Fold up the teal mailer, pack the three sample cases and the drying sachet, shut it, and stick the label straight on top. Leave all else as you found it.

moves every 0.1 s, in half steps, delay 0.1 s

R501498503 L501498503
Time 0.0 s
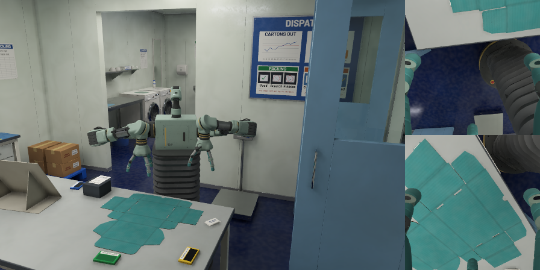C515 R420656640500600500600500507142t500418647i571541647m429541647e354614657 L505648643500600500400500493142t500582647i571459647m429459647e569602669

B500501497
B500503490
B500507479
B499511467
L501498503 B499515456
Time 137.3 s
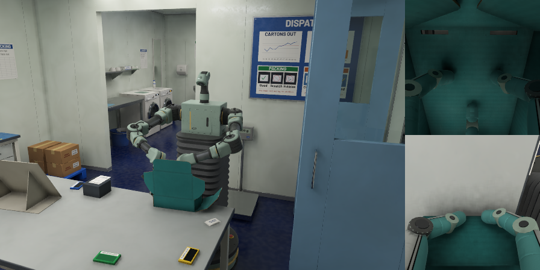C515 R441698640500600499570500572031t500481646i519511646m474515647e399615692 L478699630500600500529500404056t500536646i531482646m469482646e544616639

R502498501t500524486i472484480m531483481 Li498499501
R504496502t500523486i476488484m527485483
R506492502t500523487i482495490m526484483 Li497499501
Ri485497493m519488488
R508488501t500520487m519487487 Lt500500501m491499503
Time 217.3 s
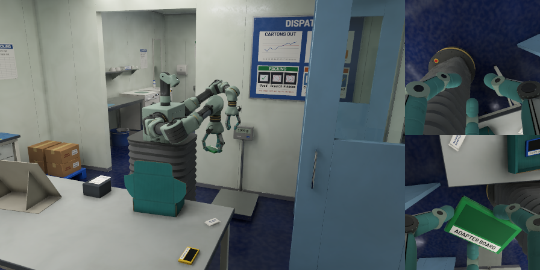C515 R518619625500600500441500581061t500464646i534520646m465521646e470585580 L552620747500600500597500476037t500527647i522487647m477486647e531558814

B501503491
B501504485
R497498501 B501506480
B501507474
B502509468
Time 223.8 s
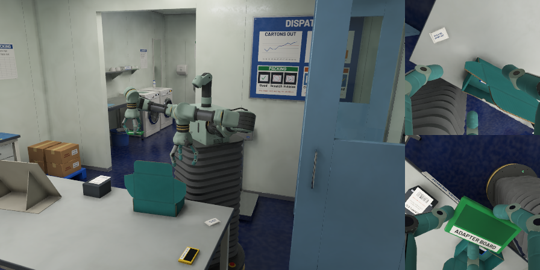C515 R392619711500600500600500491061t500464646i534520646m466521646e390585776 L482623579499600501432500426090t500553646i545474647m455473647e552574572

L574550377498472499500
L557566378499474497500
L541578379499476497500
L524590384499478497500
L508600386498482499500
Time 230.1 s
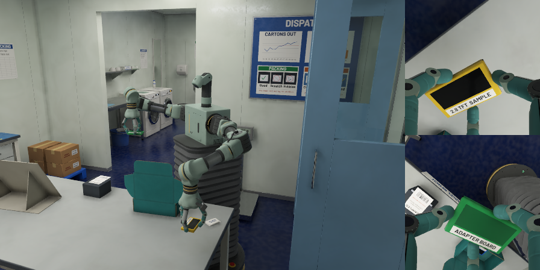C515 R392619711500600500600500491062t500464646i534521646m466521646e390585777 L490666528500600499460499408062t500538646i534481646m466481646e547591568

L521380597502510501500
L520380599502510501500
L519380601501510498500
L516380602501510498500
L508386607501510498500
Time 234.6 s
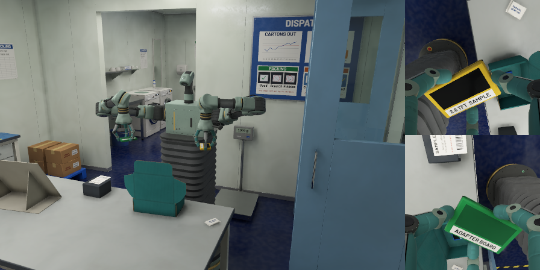C515 R389620669500600500580500560062t500464646i534521646m466521646e344585717 L508619640500600500504500400062t500537646i534480646m466480646e577565654

B497481537
B498487525
Li481507495m519506495 B499494513
hold
hold
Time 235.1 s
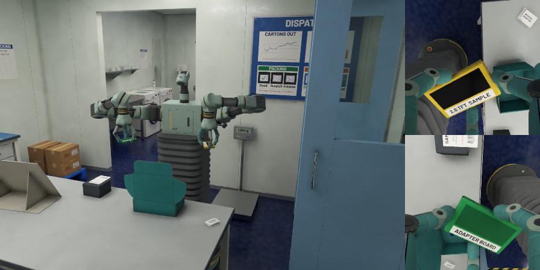C515 R391620665500600500575500567062t500464646i534521646m466521646e342585709 L511619645500600500512500401062t500537646i534480647m466480646e579565665

hold
hold
hold
hold
hold
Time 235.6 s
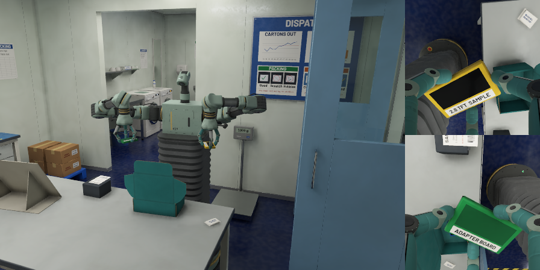C515 R391619665500600500575500567062t500464646i534521646m466521646e342585709 L512619645500600500512500401062t500537646i534480647m466480646e579565665

hold
hold
R501500503 L501500503
R501508503e502510496 L501508503e497510497
R501522503e502526496 L500522504e497526497
R501540503e501544498 L501540503e497544497
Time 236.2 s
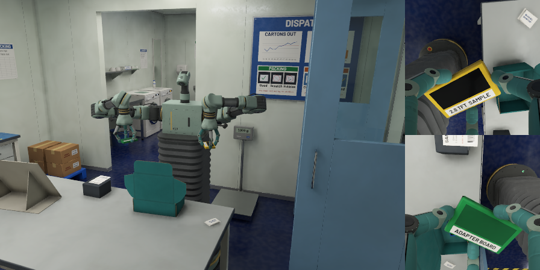C515 R391620665500600500575500567062t500464646i534521646m466521646e342586709 L512620645500600500512500401062t500537646i534480647m466480646e579566664

R501558503e501560498 L501558503e497558497
R501566503e501566498 L499568502e497566497
R501568503e501568498 L499568502e497568497
R499566502e501568498 L499566502e497568497
R500564504e501566498 L501562503t500492498i481506495m519506495e497566497
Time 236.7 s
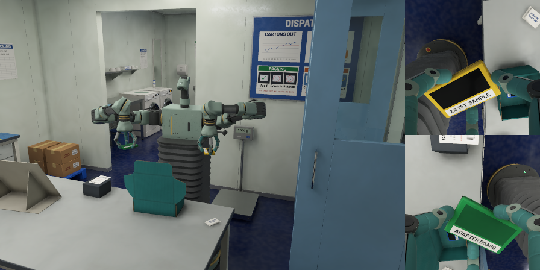C515 R391633665500600500575500567062t500464646i534521646m466521646e342598709 L512633645500600500512500401062t500537646i534480647m466480646e579578664

R500558504e501562498 L501558503e497562497
R501554503e501558498 L501552503e497558497
R501550503e502554496 L501550503e496554498
R499552502e502556496 L501552503e496556498
R501548503e503554497 L501548503e496554498
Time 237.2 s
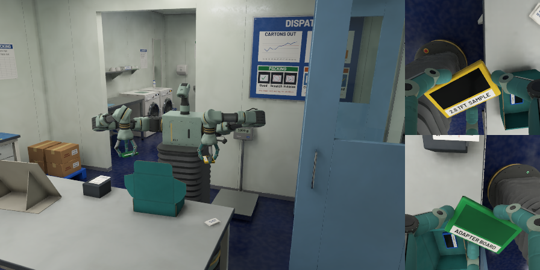C515 R391643665500600500575500567062t500464646i534521646m466521646e342609709 L512643645500600500512500401062t500537646i534480647m466480646e579589664

R501536503e503544497 L499538502e496546500
R501520503
hold
hold
hold
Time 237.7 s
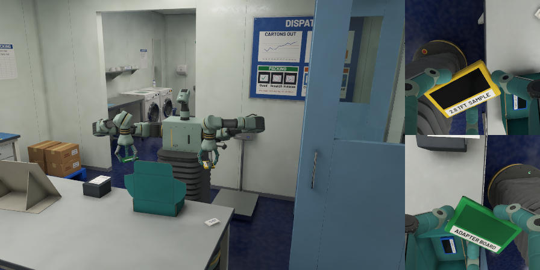C515 R391648665500600500575500567062t500464646i534521646m466521646e342614709 L512649645500600500512500401062t500537646i534480647m466480646e579594665

hold
R517506485500508500500
R534514469500520500500
R562526443500534500500 L501498503
R582534426500546500500e566520408
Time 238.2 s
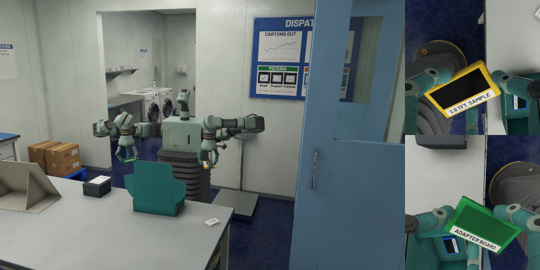C515 R395650662500600500579500561062t500464646i534521646m466521646e345616704 L512649645500600500512500401062t500537646i534480647m466480646e579594665

R597540412500552500500e581526397
R605542407500556500500e589526398
R606544405500558500500e596520403
R609544404498560499500
R607544403498560499500
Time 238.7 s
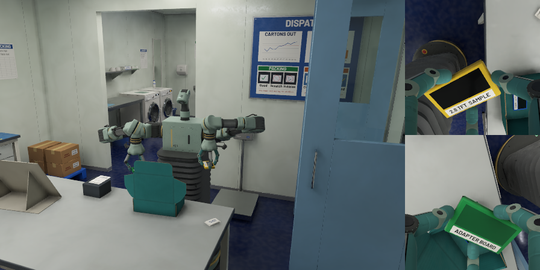C515 R414658644500600501596500529062t500464646i534521646m466521646e361619686 L512649645500600500512500401062t500537646i534480647m466480646e579594665

R607546403498560499500i481496496
R607546403498560499500e619526426
R603550406498558499500e620526435 Lt500493499i481505495m519505495
R593564417498552499500i479494494m520494494
R576582432497542501500
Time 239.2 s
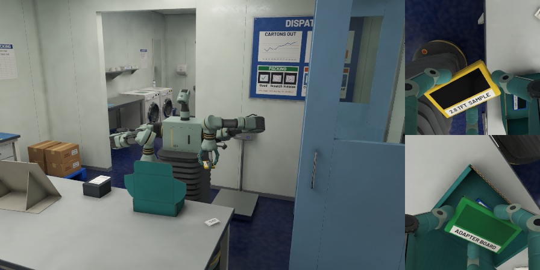C515 R434668626500600501600500491062t500464646i534521646m466521646e383624672 L512649645500600500512500401062t500537646i534480647m466479646e579594665

R551600456498530499500i480495495
R528612475 Lt500493498
R512606492498508499500m519495495e518568499
R503594499e507556503
R501576503
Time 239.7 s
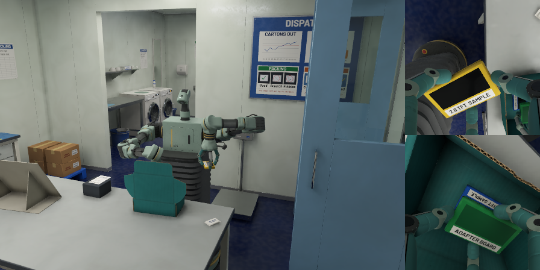C515 R441687620500600500598500478062t500464646i534521646m466521646e391637670 L512649645500600500512500401062t500537646i534479647m466479646e579594665

R501562503
R499540502
hold
hold
hold
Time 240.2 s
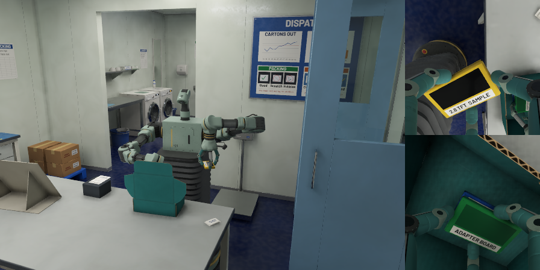C515 R441696620500600500598500478062t500464646i534521646m466521646e392641670 L512649645500600500512500401062t500537646i534479647m466479646e579594665

hold
hold
hold
hold
R496496505
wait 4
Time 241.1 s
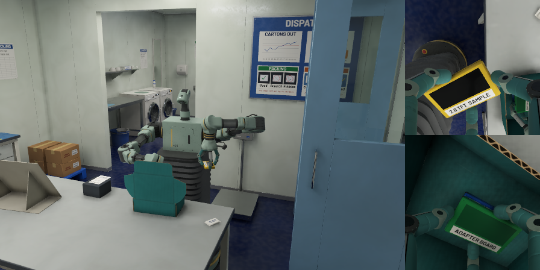C515 R440696620500600500598500478062t500464646i534521646m465522646e391642670 L512649645500600500512500401062t500537646i534479647m466479646e579594665

R499498502t500503499i490497498m510497498
Rt500499500i499500500m501500500
Rt500498500i501501500m499501500
Rt500497500i502501500m498501500
Rt500496500i503502500m497502500
Rt500491500i507504500m493504500
Rt500489500i509505500m491504500 Lt500494498i480504494
Rt500491500i506503500m495502500
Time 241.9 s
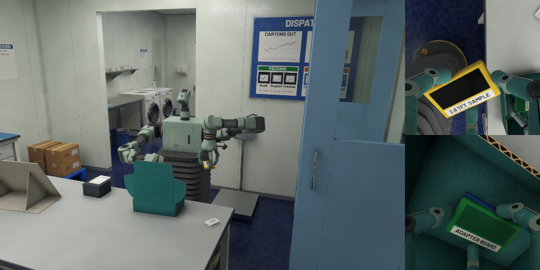C515 R441696620500600500598500478075t500457646i540524646m460525647e391642670 L512649645500600500512500401062t500537646i534479647m466479646e579594665

Ri503501500
Rt500498500 Lm519505495
Li481505495
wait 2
R498470504 L478504495500488500500
R498440504 L454512485500476500500
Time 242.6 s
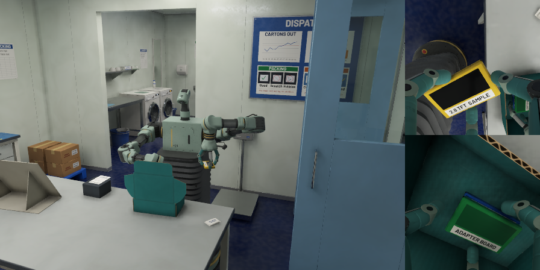C515 R441695620500600500598500478086t500450646i544526646m456526646e391641670 L512649645500600500512500401062t500536646i534479646m466479646e579594665

R498400504 L421522472500458500500
R494376508500496500500 L394530463500446500500t500495499
R480372528500480500500 L376536455500434500500i481506495
R463380554500462500500 L368540452498430499500
R442408584501440498500 L365542451498426499500
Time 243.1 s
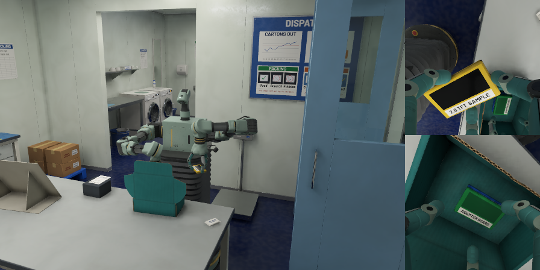C515 R439675622500600500599500485086t500450646i544526646m456526646e388627670 L494655637500600501545500411062t500536646i534479646m466479646e562596653

R429434605501424498500 L362542452497426501500i480506495
R419456618502412501500 L360542451497426501500
R417466624502408501500 L361542449499426502500
R416470625502406501500 L363542450499426502500i481506495m519504495
R416470625502406501500 L365544449499426502500
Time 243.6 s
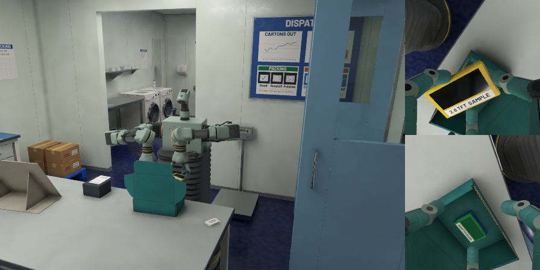C515 R423665645500600499590500543086t500449646i544526646m456526646e367619682 L466664626500600501584500445062t500536646i534479646m466479646e536602643

R416470625502404501500e401478589 L374554454497430501500
R416470625502406501500e404478597 L388568458497438501500m520505495
R417472622502408501500 L417588470497454501500
R423472613500414500500 L447602481497470501500i481505495
R437476595502428501500 L475602492m519505495
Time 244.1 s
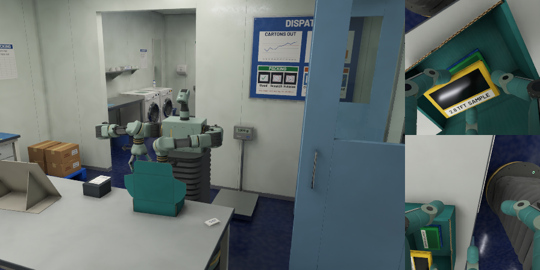C515 R406660667500600499550501586086t500449646i544526646m456526646e349614700 L447679619501600500597500477062t500536646i534479646m466479646e515613641

R454480574502444501500 L493592497
R474488548502464501500 L502574501
L504560502m520505495
L504540502
hold
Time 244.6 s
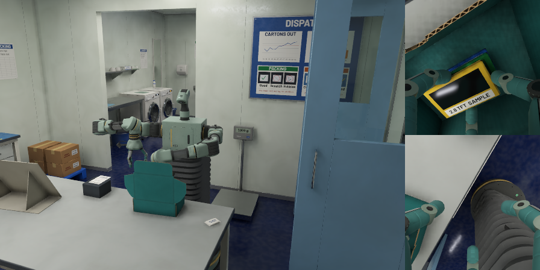C515 R402659674500600500532500595086t500449646i544526646m456526646e342612709 L447692619500600500598500478062t500536646i534479646m466479646e514623640

Lm519505495
hold
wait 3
R504496500 L504500502
L506500500
hold
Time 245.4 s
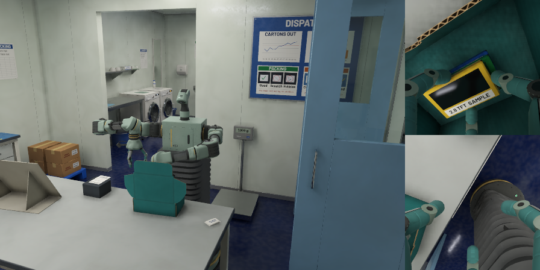C515 R402658674500600500532500595086t500449646i544526646m456526646e342612709 L447693619500600500598500478062t500536646i534479646m466479646e514623640

hold
Lm520505495
hold
R504498502 Lm519505495
Li483506495m517506495
Lt500498499i491502498m509502498
Lt500501500i500500501m500500501
Lt500502500i501499500m499499500
Lt500503500i502499500m498499500
Lt500504500i503498500m497498500
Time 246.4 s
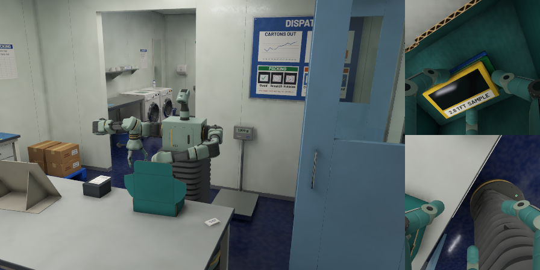C515 R402658674500600500532500595086t500449646i544526646m456526646e343612709 L447693619500600500598500478066t500538646i536478646m464478646e514624640

Lt500510501i508496500m492496500
Lt500511501i509496500m492496500
Li505498500m494498500
hold
hold
